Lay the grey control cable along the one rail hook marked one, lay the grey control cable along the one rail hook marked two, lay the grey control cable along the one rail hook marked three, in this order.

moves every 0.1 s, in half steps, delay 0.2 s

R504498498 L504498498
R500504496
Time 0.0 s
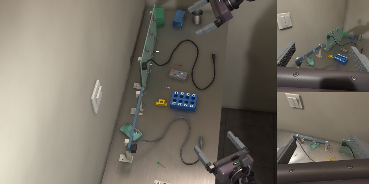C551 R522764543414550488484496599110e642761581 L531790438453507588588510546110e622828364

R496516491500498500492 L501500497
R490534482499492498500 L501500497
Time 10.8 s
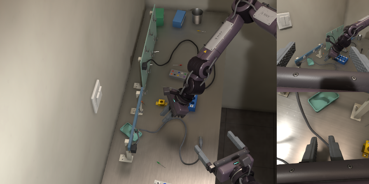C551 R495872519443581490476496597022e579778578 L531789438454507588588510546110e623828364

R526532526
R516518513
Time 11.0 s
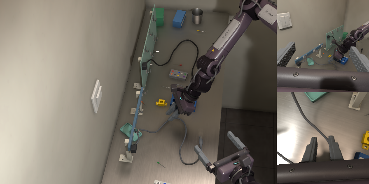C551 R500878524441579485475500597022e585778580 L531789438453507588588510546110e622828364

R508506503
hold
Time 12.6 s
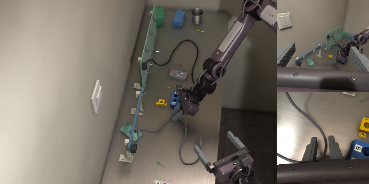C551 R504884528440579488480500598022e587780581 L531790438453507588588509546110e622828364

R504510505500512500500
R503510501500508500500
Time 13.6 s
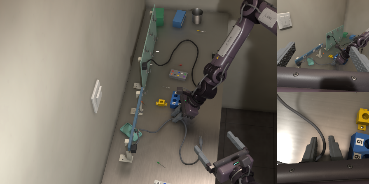C551 R504888529439579494491500600022e585783579 L531790438453507588588509546110e622828364

hold
R502498499500500500478
hold
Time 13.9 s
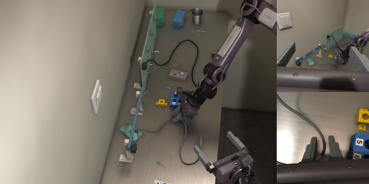C551 R504888529439579494491500600022e585783579 L531790438453507588588509546110e622828364

R502498499
hold
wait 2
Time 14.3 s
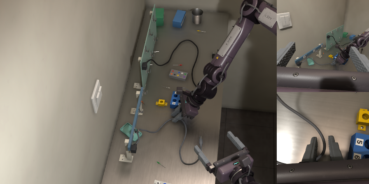C551 R504888529439579494491500600015e585783579 L531790438453507588588509546110e622828364

hold
hold
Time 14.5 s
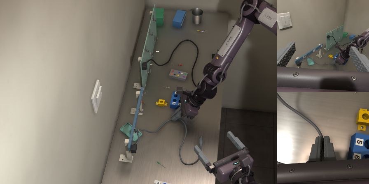C551 R504888529439579494491500600005e585783579 L531790438453507588588509546110e622828364

R504490505501498502500
R506478515
R507458527499496503500
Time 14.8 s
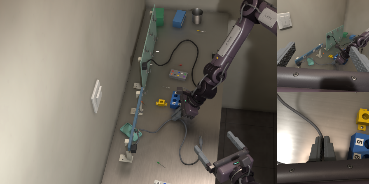C551 R504887529439579494491500600005e585783579 L531790438453507588588509546110e622828364

R507442538499492503500
R501430545500488504500
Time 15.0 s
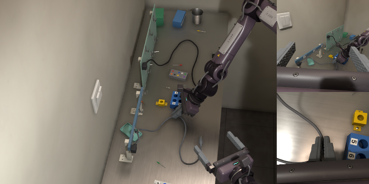C551 R505884531438578494490500599005e587781580 L531790438453507588588509546110e622828364

R491422545500486504500
R477416542500484504500
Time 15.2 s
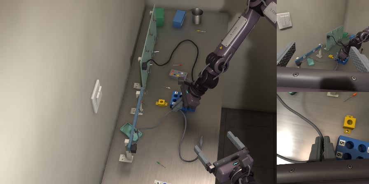C551 R505878536438578491486500599005e592777583 L531790438454507588588509546110e623828364

R469418539500484504500
R459424537500486504500
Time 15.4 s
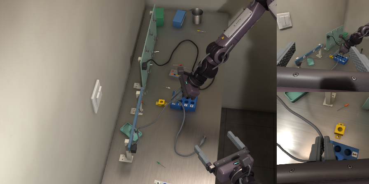C551 R504869541437577488481500598005e598772585 L531789438453507588588510546110e623828364

R452430535499490503500
R450440532499492503500
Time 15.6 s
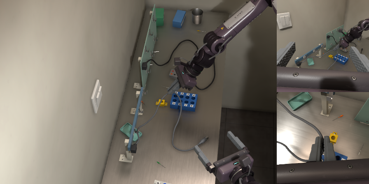C551 R500860546436575484475500597005e602768586 L531790438453507588588509546110e622828364

R450452530501494502500
R449470523500496500500
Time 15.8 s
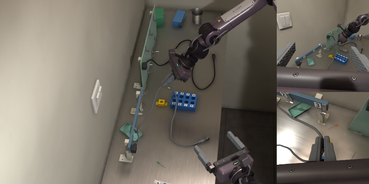C551 R494853550436574481471500596005e602767586 L531790438453507588588509546110e622828364

R453484517
R463494511
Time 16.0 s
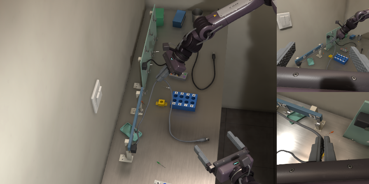C551 R488848553436574479469500595005e601767586 L531790438453507588588510546110e622828364

R473496509
R487496505
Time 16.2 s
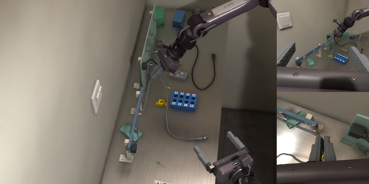C551 R483848554437574479469500595005e597768585 L531790438453507588588509546110e622828364

hold
hold
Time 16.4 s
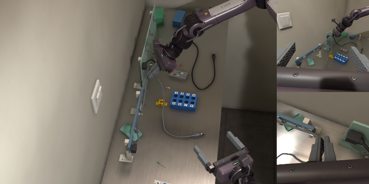C551 R480847555437574479469500595005e594769585 L531790438453507588588509546110e623828364

hold
R503508501
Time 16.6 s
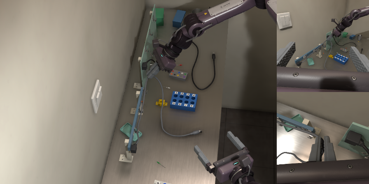C551 R480847555437574479469500595005e594769584 L531790438453507588588509546110e623828364

R501520502
R501530502
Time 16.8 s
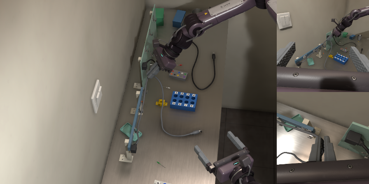C551 R480848555436574479469500595005e594769584 L531790438453507588588509546110e623828364

R502534504501500502500
R503536501
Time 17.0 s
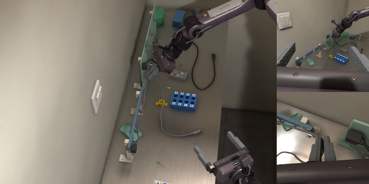C551 R480851556436574479469500595005e593770584 L531790438453507588588509546110e623828364

R504538500499500503500
R504534498500500504500e490508496
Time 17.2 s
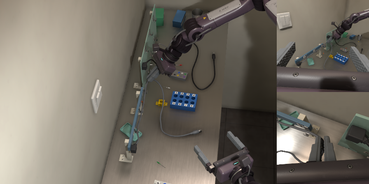C551 R480855556436574479469500595005e592771584 L531790438453507588588509546110e623828364

R503530497e487508495
R502522495499500503500e490508496
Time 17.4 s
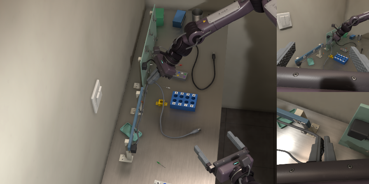C551 R480859556435573479469500595005e591772583 L531790438453507588588509546110e623828364

R505518496499500503500
R503508497
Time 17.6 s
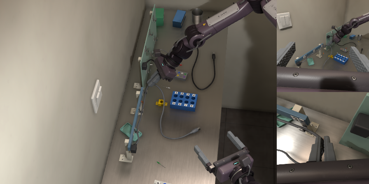C551 R480862556435572478468500595005e590773583 L531790438453507588588510546110e623828364

hold
hold
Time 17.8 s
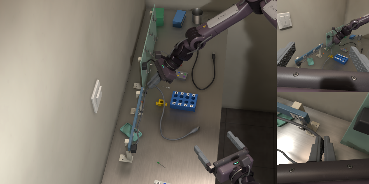C551 R480864555434572478468500595005e590774583 L531790438453507588588509546110e622828364

hold
R503498501500500500517
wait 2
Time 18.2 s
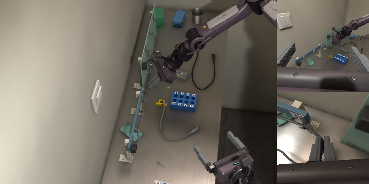C551 R480864555434572478468500595005e590774583 L531790438453507588588510546110e622828364

hold
R501498497
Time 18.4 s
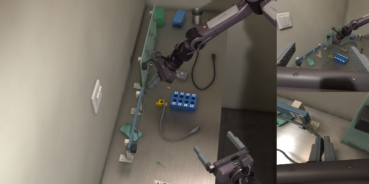C551 R480864555434572478468500595005e590774583 L531790438453507588588509546110e622828364

hold
R506492498
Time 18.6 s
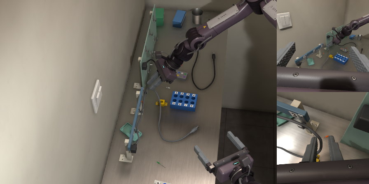C551 R480864556434572478468500595022e590774583 L531790438453507588588509546110e622828364

R513484501
R525472503500502500504
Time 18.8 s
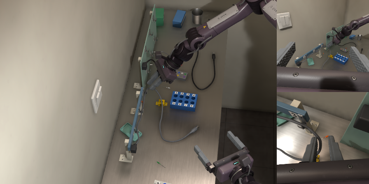C551 R480865556434572478468500595022e590774583 L531790438453507588588509546110e622828364

R539460499
R551448487500506500523
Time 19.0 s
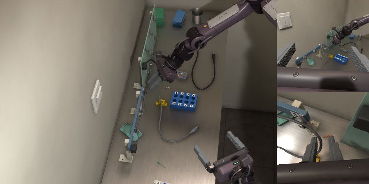C551 R481863556434572478469500595022e591773583 L531790438453507588588509546110e622828364

R561442470502512499500
R563442459501514497539
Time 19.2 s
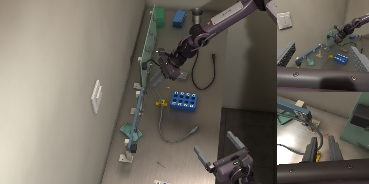C551 R485859556434572479469500595022e596771585 L531790438454507588588509546110e622828364

R559444456499514498500
R547454463499510498522
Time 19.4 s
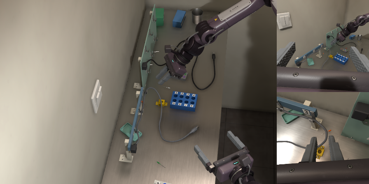C551 R492853554433572482474500596030e602767586 L531789438454507588588510546110e622828364

R533470475499506498500
R518484486500504500500
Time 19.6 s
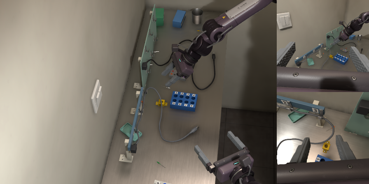C551 R498847549433572486479500598059e608764587 L531789438453507588588510546110e622828364

hold
hold
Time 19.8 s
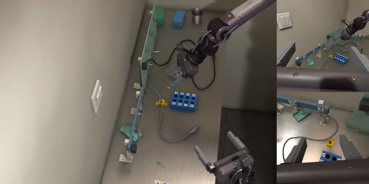C551 R502843546433573487481500598066e611763587 L531790438453507588588510546110e622828364

hold
hold
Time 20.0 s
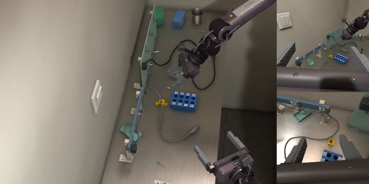C551 R503843545432573488482500598066e612763587 L531790438453507588588509546110e622828364

R498500490501502497496
R489502479501504497486
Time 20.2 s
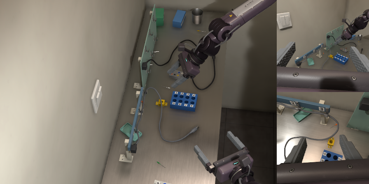C551 R502843546432573488482500598066e612763587 L531790438453507588588509546110e622828364

R475504461501508497500
R464508446500512496473
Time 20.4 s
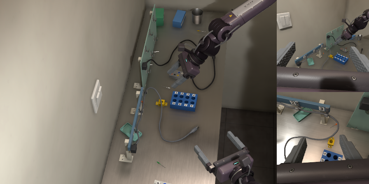C551 R502843545433573488483500599066e611763587 L531789438453507588588510546110e622828364

R454510432500514494500
R449510426500516494474
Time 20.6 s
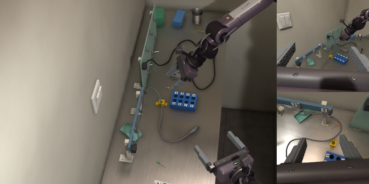C551 R500844541433574490486500599066e606765587 L531789438453507588588510546110e622828364

R451512423501516493500e388530460
R451512423501516493487e388526449
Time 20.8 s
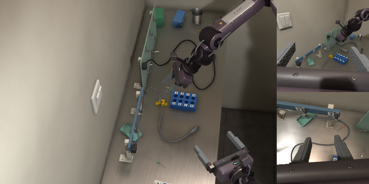C551 R494845534435576494491501600039e596769585 L531790438453507588588509546110e622828364

R450510421501516493500e389524438
R452512422501516493493
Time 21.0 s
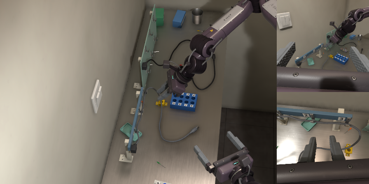C551 R489847526437577498497501600026e584772581 L531790438453507588588509546110e622828364

R455510430500514494500
R462508440500512496495
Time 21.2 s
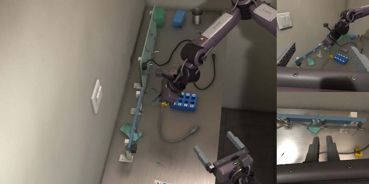C551 R483848517439579502503500600014e572775574 L531790438453507588588509546110e623828364

R474504459501510497500
R487502475501506497500
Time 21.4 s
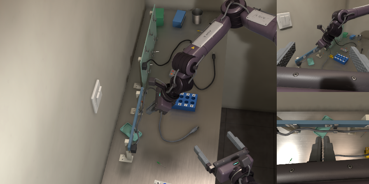C551 R477850509441581505509500600004e563777567 L531790437453507588588509546110e623828364

R495500489
hold
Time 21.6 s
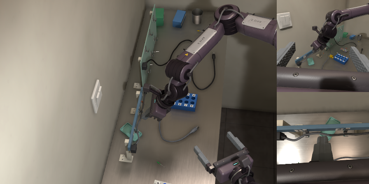C551 R474850504442581508512500599000e557779561 L531790437453507588588509546110e623828364

hold
hold
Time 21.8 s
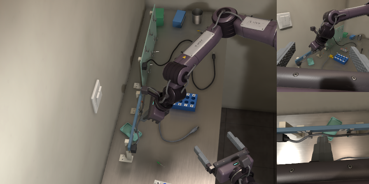C551 R473851503443582508513499599000e556779559 L531790437453507588588509546110e623828364

hold
hold
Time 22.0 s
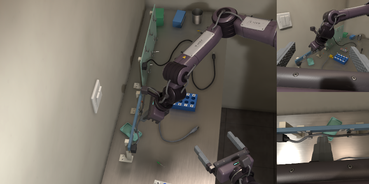C551 R473851503443582508513499599000e556779559 L531790437453507588588509546110e623828364

R503498501
R502498504
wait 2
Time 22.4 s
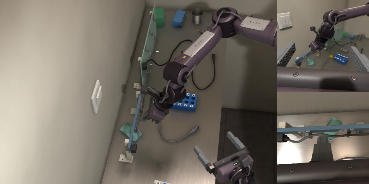C551 R473851503443582508513499599000e556779559 L531790437453507588588509546110e623828364

hold
R496508502
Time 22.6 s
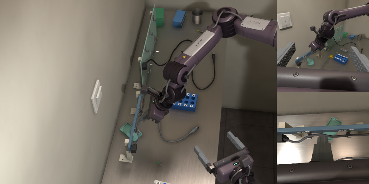C551 R473851503443582508513499599000e556779559 L531790437453507588588509546110e623828364

R490518502
R488526503
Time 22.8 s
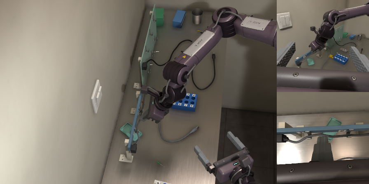C551 R473851503443582508513499599000e556779559 L531790437453507588588509546110e623828364

R490530502
R494530500
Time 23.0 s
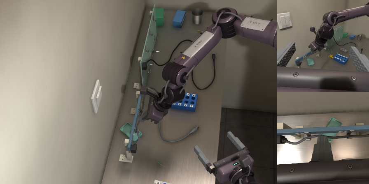C551 R472853503443582508513499599000e556780558 L531790437453507588588509546110e623828364

R496524502
R498520501
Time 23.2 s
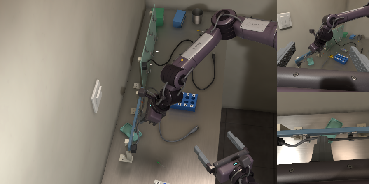C551 R470856504443582508513499599000e555781557 L531790437453507588588509546110e623828364

R500520500
R500520500
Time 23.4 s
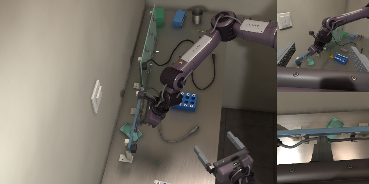C551 R469859504443582508513499599000e555782557 L531790437453507588588509546110e623828364

R498520501
R498518501
